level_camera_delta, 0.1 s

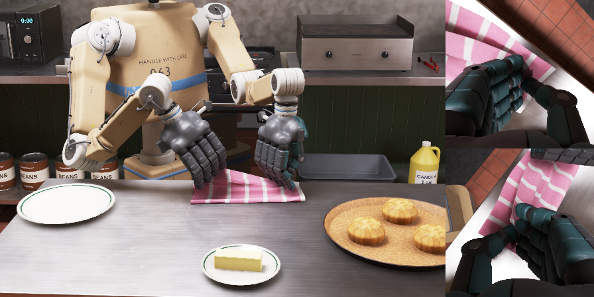R -46 622 1550, 49 87 8, 50 -20 -84, 0, tips 0 -17 180, 43 3 183, 14 3 183, -14 3 183, -43 3 183. L 159 647 1574, -3 100 1, 83 2 55, 0, tips 0 16 180, 43 -4 184, 14 -4 184, -14 -4 184, -43 -4 184. Camera 1592, 0 34 94, 100 1 0

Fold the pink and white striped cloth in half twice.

R500500500500500500501t500522490i500490495m500490495r500490495l500490496 L500502501500500500500t500477489i500510495m500510495r500510495l500510495
